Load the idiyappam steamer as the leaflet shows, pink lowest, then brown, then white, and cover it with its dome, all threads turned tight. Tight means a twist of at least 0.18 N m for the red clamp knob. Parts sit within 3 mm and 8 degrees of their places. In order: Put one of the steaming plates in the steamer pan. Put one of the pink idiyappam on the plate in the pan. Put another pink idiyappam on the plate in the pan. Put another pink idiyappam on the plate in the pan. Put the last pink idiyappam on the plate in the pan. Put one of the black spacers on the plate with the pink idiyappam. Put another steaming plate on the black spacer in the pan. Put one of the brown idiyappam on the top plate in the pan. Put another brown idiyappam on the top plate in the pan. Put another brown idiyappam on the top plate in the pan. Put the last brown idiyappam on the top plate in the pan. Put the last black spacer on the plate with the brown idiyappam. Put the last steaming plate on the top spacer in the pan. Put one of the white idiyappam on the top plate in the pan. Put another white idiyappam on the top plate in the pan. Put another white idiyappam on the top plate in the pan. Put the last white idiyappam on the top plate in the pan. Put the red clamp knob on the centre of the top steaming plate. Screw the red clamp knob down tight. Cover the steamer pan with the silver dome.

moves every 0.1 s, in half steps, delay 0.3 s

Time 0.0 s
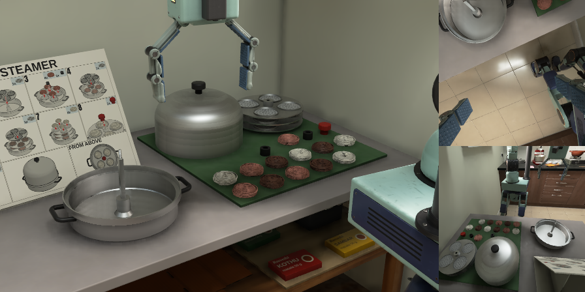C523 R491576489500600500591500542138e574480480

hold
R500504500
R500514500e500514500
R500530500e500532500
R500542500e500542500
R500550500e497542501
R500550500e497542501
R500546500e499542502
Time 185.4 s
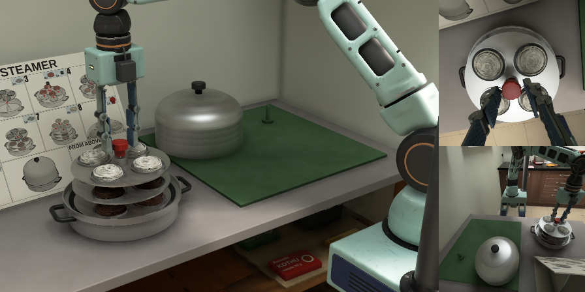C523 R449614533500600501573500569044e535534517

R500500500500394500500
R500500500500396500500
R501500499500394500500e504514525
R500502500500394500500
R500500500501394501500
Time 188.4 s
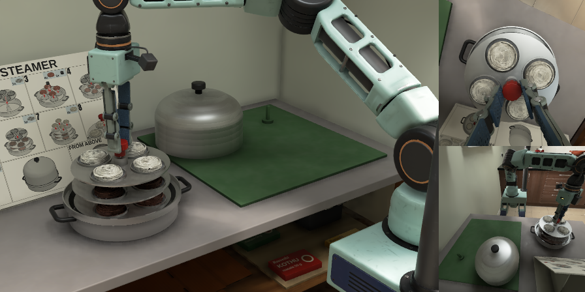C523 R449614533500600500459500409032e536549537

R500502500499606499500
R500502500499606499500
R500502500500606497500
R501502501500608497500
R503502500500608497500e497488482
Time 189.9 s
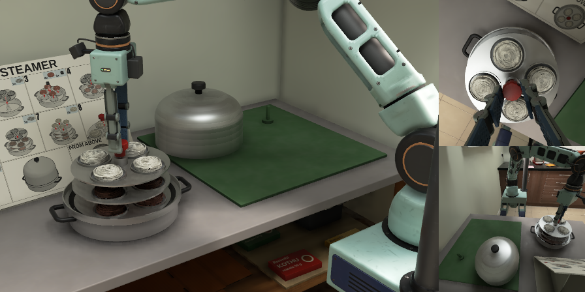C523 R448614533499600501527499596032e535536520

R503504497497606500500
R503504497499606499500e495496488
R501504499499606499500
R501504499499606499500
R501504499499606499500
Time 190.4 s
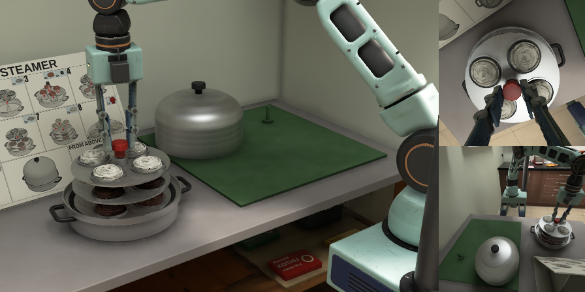C523 R448614533500600501596500528032e534534514

R500504497499604499500
R500504497499606499500
R500504497499606499500
R500504497499606499500
R500504497499582499500
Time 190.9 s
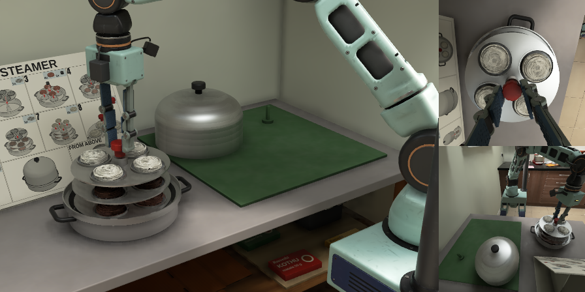C523 R449614533500600500575500434032e533533509

R499504499499538499500
hold
R499504499499500499500
hold
hold
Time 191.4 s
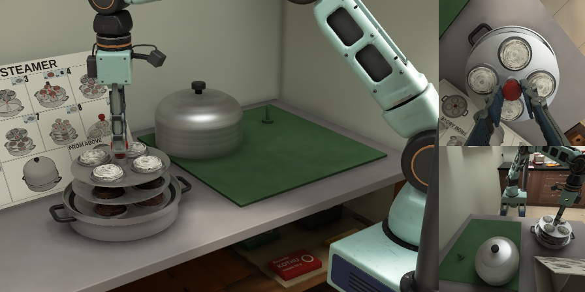C523 R449614533499600501508501400032e531532505

R499504499499498499512
hold
hold
hold
R500498500500476500500
R500500500500434500500e508502518
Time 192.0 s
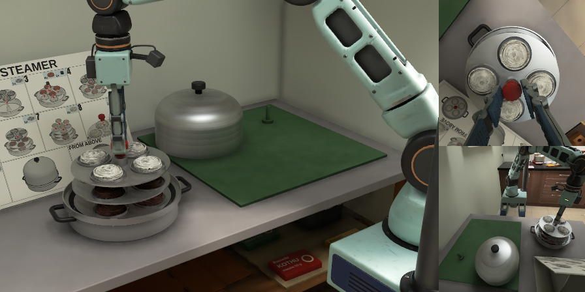C523 R449614533500600500507500400039e531532505

R500500500500404500500
R501500501500394500500
R501500499500394500500
R501500499500392500500
R500500500499394501500
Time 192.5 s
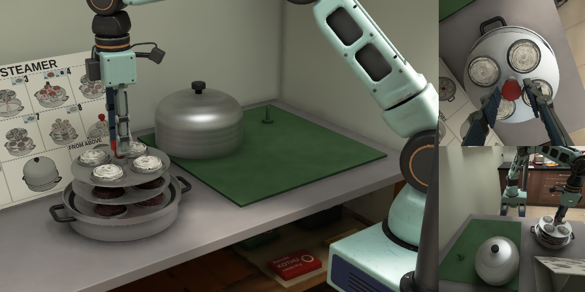C523 R449614533500600500548500412044e532533508

R500500500499394501500
R500500500500394500500
R500500500500394500500e504508525
R499500501500394500500
R500500503501394501500
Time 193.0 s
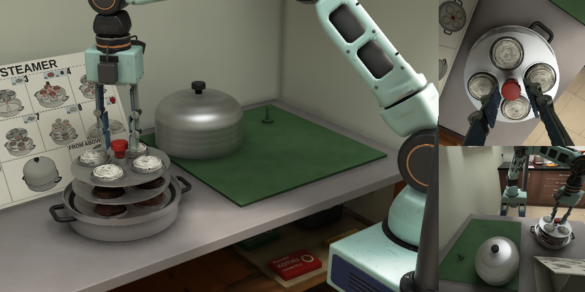C523 R449614532500600500599500483044e533533513

R499502499501392501500
R500500500500394500500
R500500500500396500500
R501500499500394500500e506512527
R501500499500394500500
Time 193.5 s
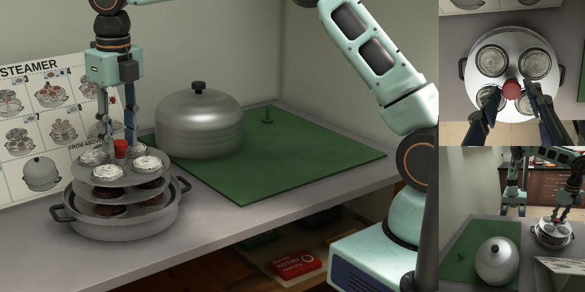C523 R449614532500600501558500581044e535535518

R499500501500394500500
R500500500500394500500
R500500500500394500500
R500500500500396500500
R500500500500394500500e503518524
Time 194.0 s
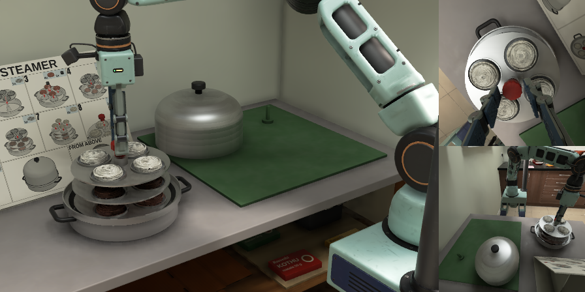C523 R449614532500600500473500596044e536538524

R500500500500396503500
R500502500500396503500
R500500500500394500500
R500500500500394500500
R500500500500394500500e500522521
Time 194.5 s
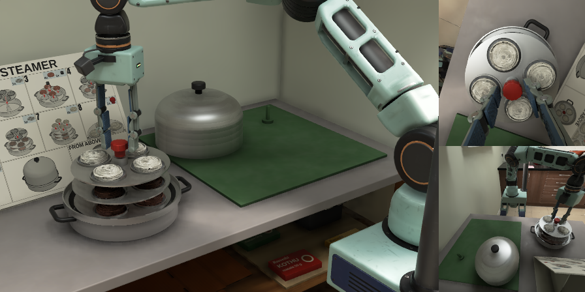C523 R449614532500600500404500529044e536542530

R500500500501394501500
R500502500501396501500
R500500500500394500500
R500500500500418500500
R500502500500460500500
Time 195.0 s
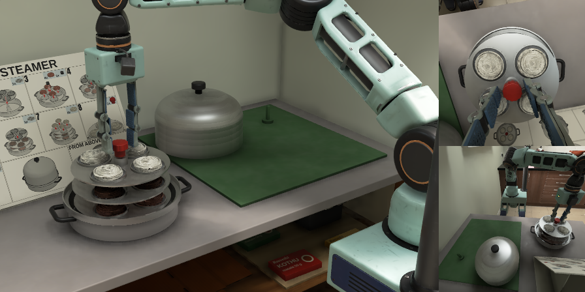C523 R448614533500600500431500428044e536547535

hold
hold
R500500500500502500481
hold
hold
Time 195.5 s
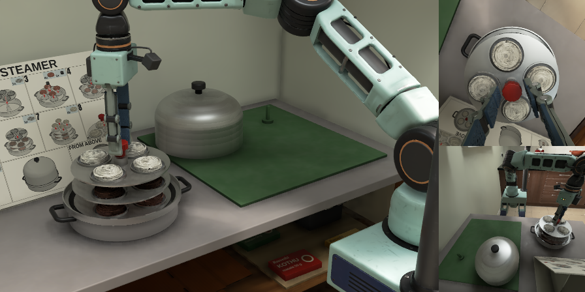C523 R449614533500600500482500402044e536550537

hold
hold
hold
R499500499500524500492e500502500
R499500499500566500500
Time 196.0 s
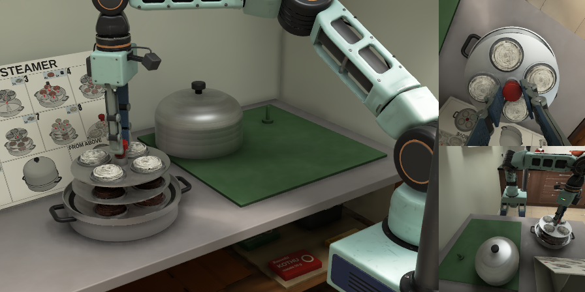C523 R449614533500600500481500402033e536550537

R500500500500596500500
R500500500500604500500
R500500500499606499500
R500500500499606499500e499486486
R500500500500606500500
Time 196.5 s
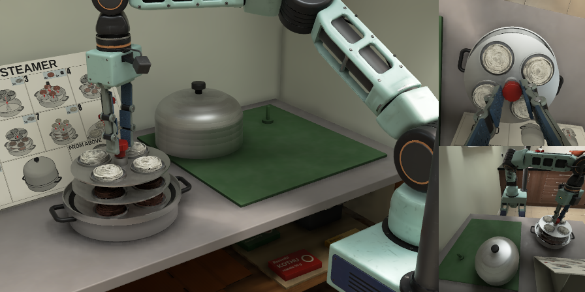C523 R449614532500600500442500418032e536548536

R501500501500606500500
R501500501500608500500
R501500501500606497500
R501500501500606497500e497490482
R501500501500606497500
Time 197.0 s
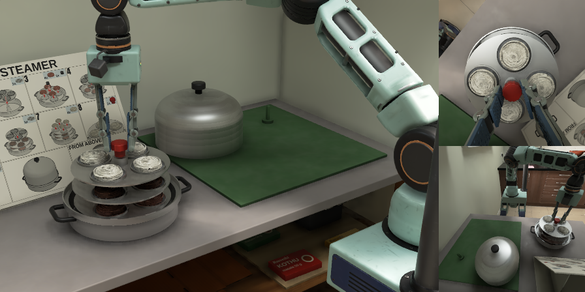C523 R448614532500600500400500494032e536543531

R503500500500606497500
R504500501499606499500
R504500501499606499500
R503500500497606497500
R504500498497606497500e492496485
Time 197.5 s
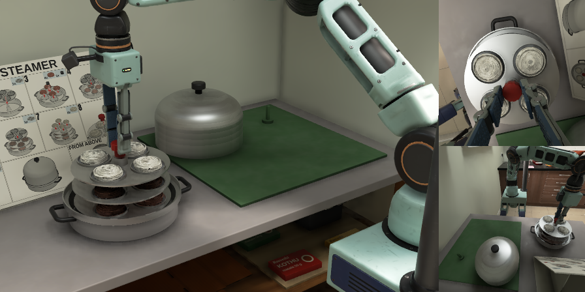C523 R448614532499600501450499587032e536538525

R504502498497608497500
R504502498497606497500
R504502498497606497500
R503502497499608499500
R503502497499608499500
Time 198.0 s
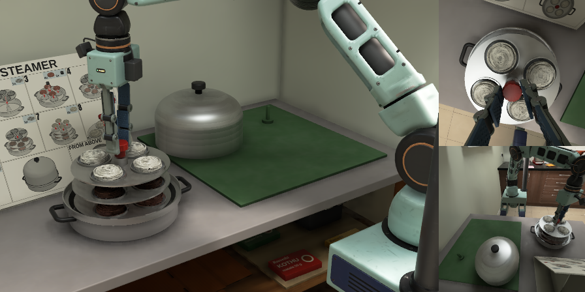C523 R448614533499600501546499589032e535536519

R503502497499606499500
R503502497499604499500e498496487
R501502496499606499500
R501502496499606499500
R501502496499606499500
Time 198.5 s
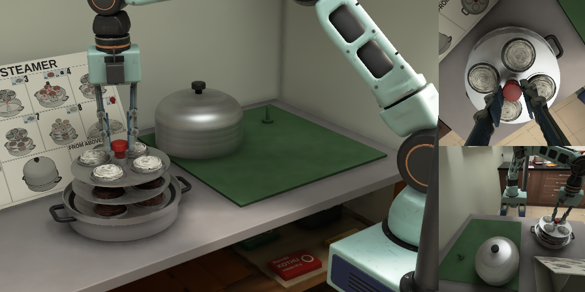C523 R448614533500600501598500518032e533534513

R500502497499604499500
R500502497499606499500
R500502497499606499500
R499502499499582499500
R499502499499540499500
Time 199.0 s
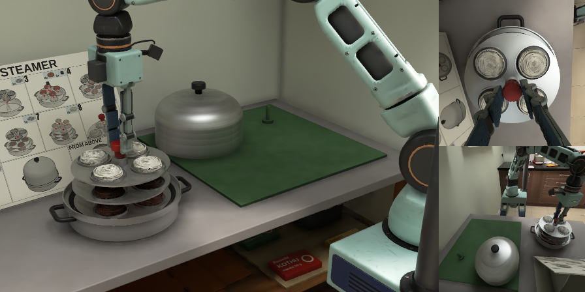C523 R449614533500600500568500427032e532532508

hold
hold
R499502499499500499511
hold
hold
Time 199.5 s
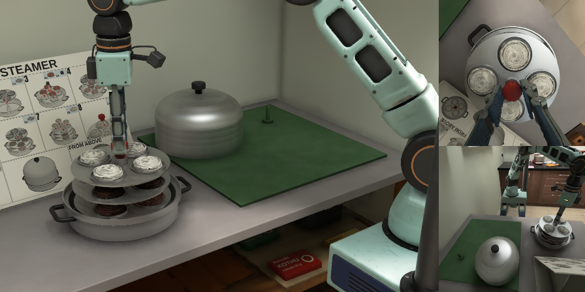C523 R449614533500600500508500400032e531532505

hold
R500500500499492501500
R500500500499456501500
R501500501501416501500e508500521
R500500503501398501500
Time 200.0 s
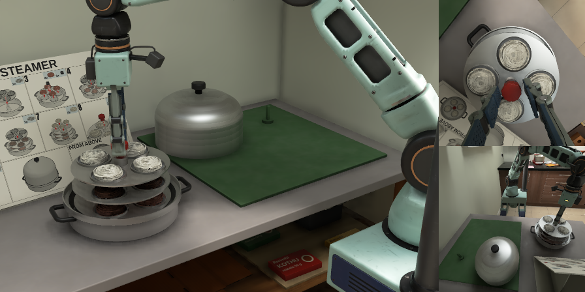C523 R449615532501600500508500400044e531533505

R500500500500394500500
R500500500500394500500
R500500500500394500500
R500500500500394500500
R500500500500392500500
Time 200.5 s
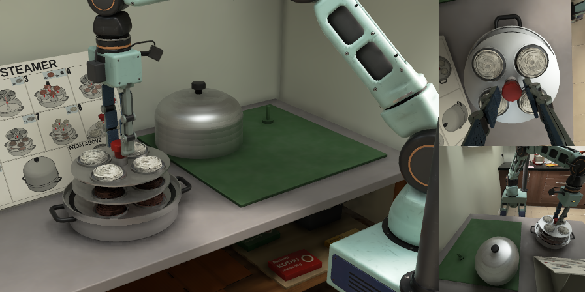C523 R449615533500600500572500430044e532533509

R500500500500394500500
R500500500500396500500e507508525
R500500500500394500500
R500500500499394501500
R499500499499394501500
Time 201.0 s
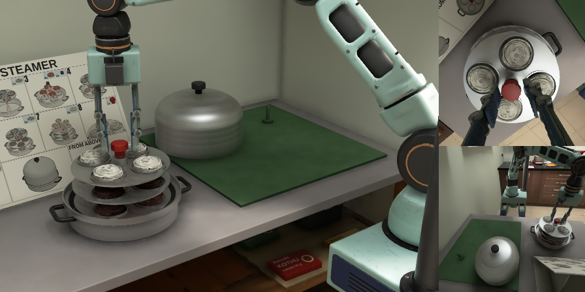C523 R449615533500600500597499524044e533534514

R500500500501394501500
R500500500501394501500
R500500500500394500500
R501500501500394500500e503516527
R500500500500394500500
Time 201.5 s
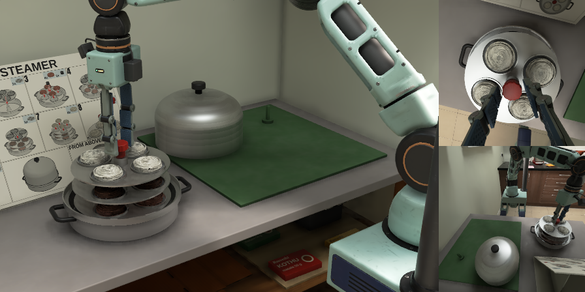C523 R448615533500600500532500595044e535536520

R500500500500396500500
R500500500501396501500
R500500500501394501500
R500500500500394500500
R500502500500394500500e500520527
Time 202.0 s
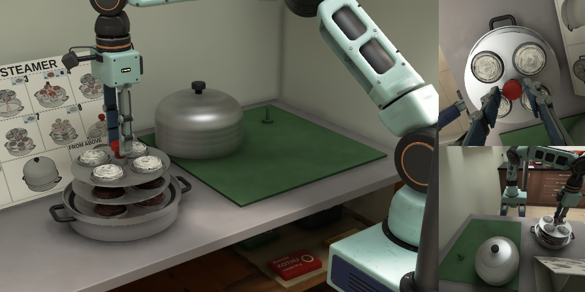C523 R448615533500600500437500578044e536540526

R500502500500396500500
R500500500500394500500
R499500499501394501500
R501500501501396501500
R501500501500396500500e500522521
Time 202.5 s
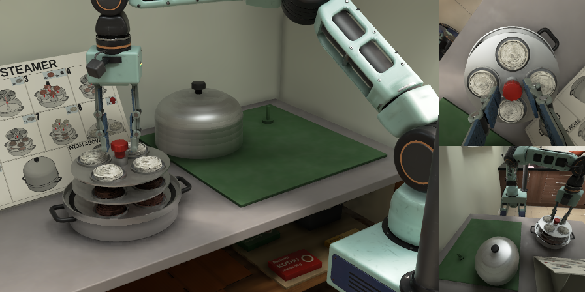C523 R449615533500600500401500489044e536544532

R500500500500394500500
R500500500500400500500
R500500500500438500500
hold
R500500500
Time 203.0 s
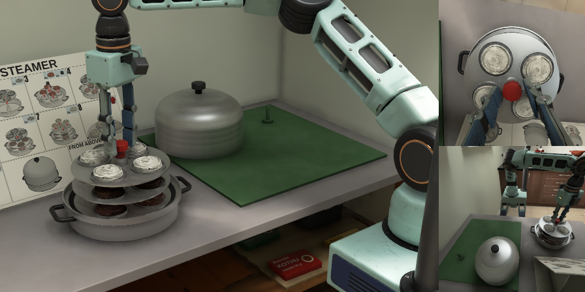C523 R449615533500600500456500410044e536549537

R500500500500500500481
hold
hold
hold
hold
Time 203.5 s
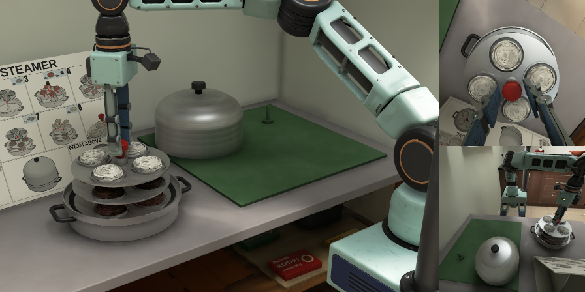C523 R449615533500600500482500402042e536550538

hold
R500500500500508500500
R500500500500546500500
R500500500500584500500e504488490
R500500500500604500500
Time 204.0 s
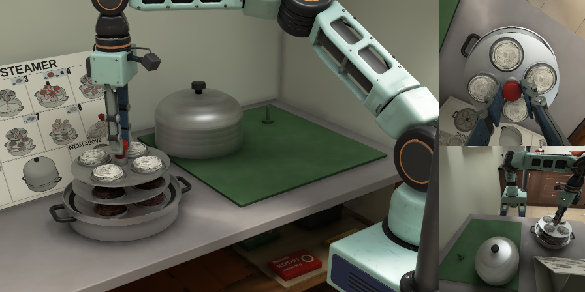C523 R449615533500600500482500402032e536550538

R500500500500606500500
R500500500499608499500
R500500500499606499500
R500500500500606500500e502484486
R501502501500606500500
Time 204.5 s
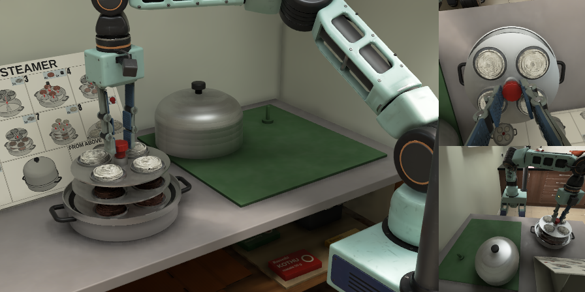C523 R448615532500600500421500439032e536546534

R501502501500606500500
R501502501500606497500
R503502500500608497500
R503502500500606497500
R503502500500606497500e496492483
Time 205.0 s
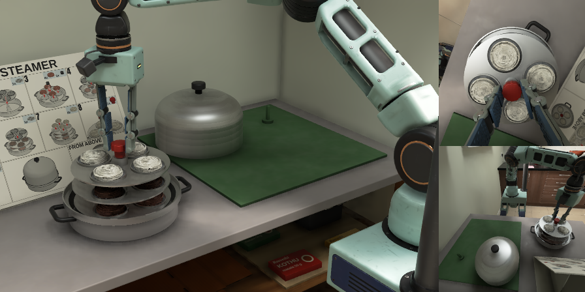C523 R448615532499600500406499534032e536542529

R503502500500606497500
R503502500497606497500
R503502500497608497500
R504502498497606497500
R504502498499606499500
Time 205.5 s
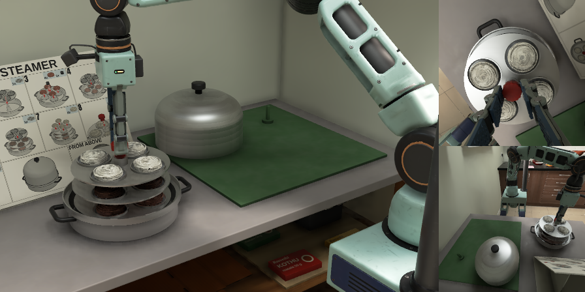C523 R448615533499600501478499597032e536538524

R504502498499606499500
R503502497499606499500
R503502497497604500500e495496488
R503502497497606500500
R503502497497606500500
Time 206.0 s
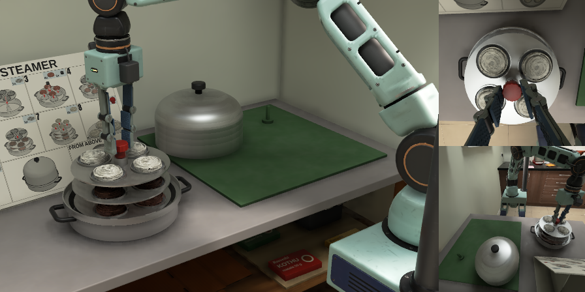C523 R448615533500600501571499570032e534535517

R503502497499606499500
R501502496499606499500
R500502497499606499500
R500502497499606499500
R500502497499606499500
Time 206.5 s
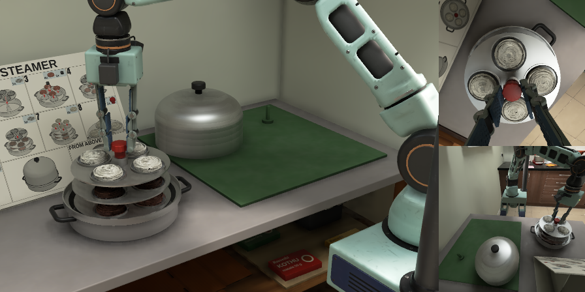C523 R448615533500600500598500478032e533533512

R500502497499606499500e494500486
R500502497499598499500
R499502499499562499500
R499502499499522499500
hold
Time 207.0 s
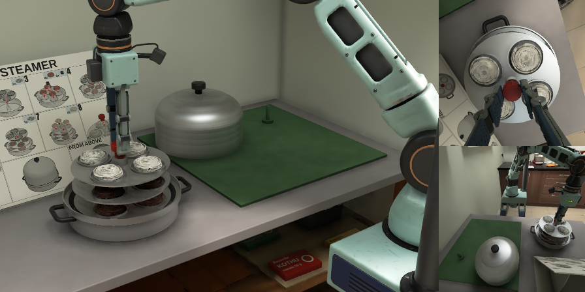C523 R449615533499600500534501406032e532532507

hold
R499502499497500500512
hold
hold
hold
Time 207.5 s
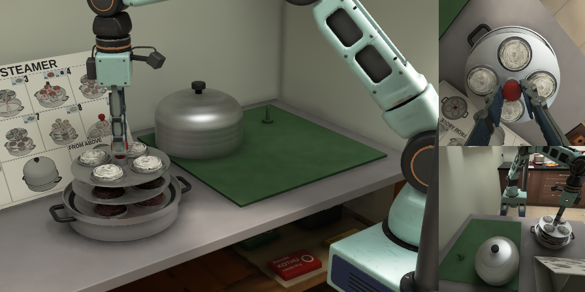C523 R449615533500600501507501400032e531532505

R501500501500476500500
R501500501500434500500
R501500501500404500500
R500500500501394501500
R500500500501392501500
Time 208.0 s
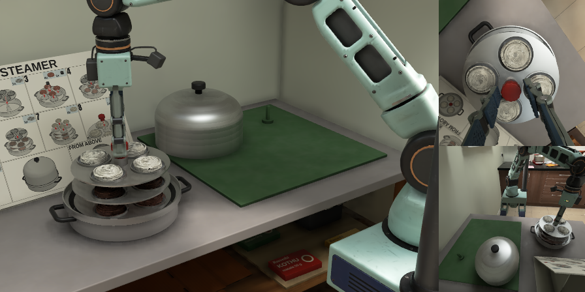C523 R449615532500600500521500402044e531533506

R500500500500396500500e506506524
R500500500500396500500
R499500501500392500500
R500500500500392500500
R500500500500394500500
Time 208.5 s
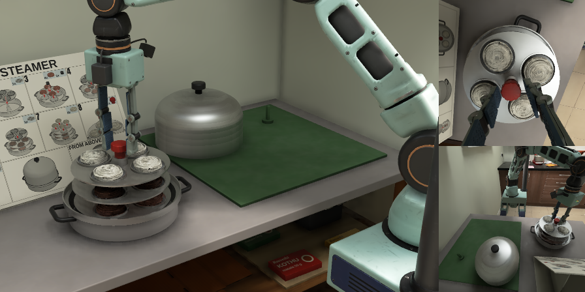C523 R449615532500600500593500464044e533533511

R500500500500394500500
R500500500500394500500e506508527
R500500500500394500500
R500500500500394500500
R501502499500394500500
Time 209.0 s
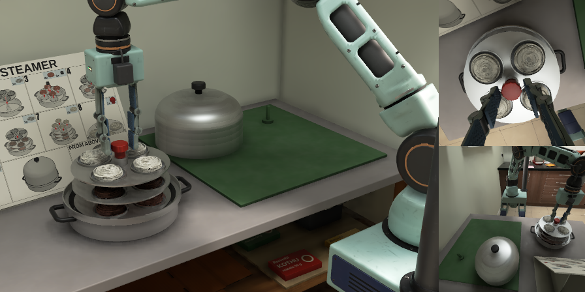C523 R449615532500600500580500560044e534535516

R500502500500394500500
R500498500499394501500
R500498500499394501500
R500500500501394501500e504516525
R500502500501394501500
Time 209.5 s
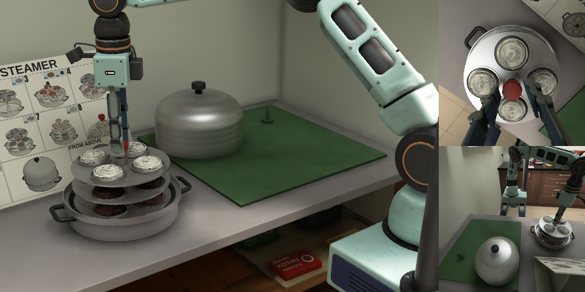C523 R449615532500600500502500600044e535537522

R501502501500394500500
R500500500500394500500
R499500499500392500500
R500500500501394501500
R500500500501396501500e503518524
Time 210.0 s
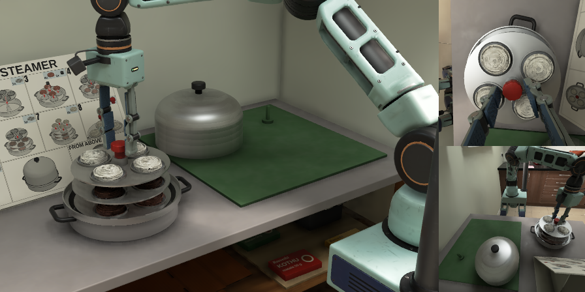C523 R449615533500600500417500556044e536541528

R500500500500394500500
R499502501500392500500
R501500501500392500500
R501500499500394500500
R500500500500396500500
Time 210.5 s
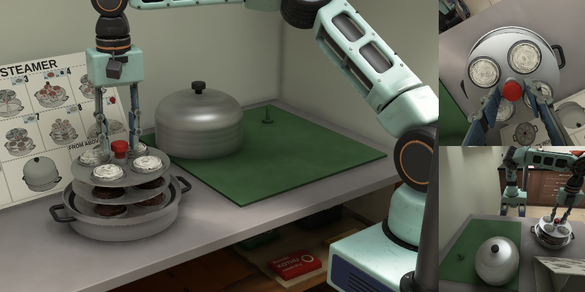C523 R448615533500600500413500451044e536546534

R500500500500418500500e500518516
R500500500499460501500
hold
hold
R500500500500500500481
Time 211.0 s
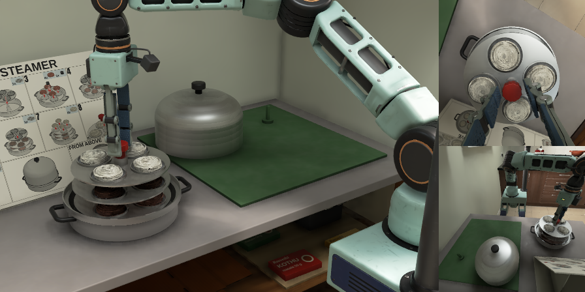C523 R449615532500600500481500402044e536550538

hold
hold
hold
hold
hold
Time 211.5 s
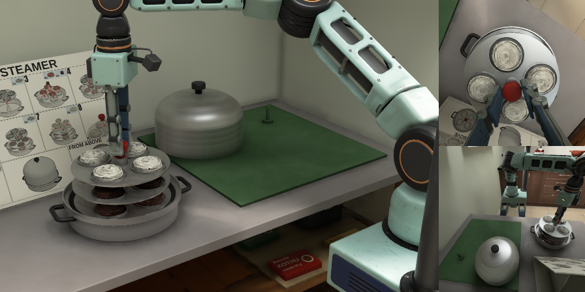C523 R449615533500600499483499401033e536551538

R499500499500526500492
R499500499501568499500
R499500499501598499500
R500500500500606500500e503482484
R500500500500608500500
R500500500501606499500
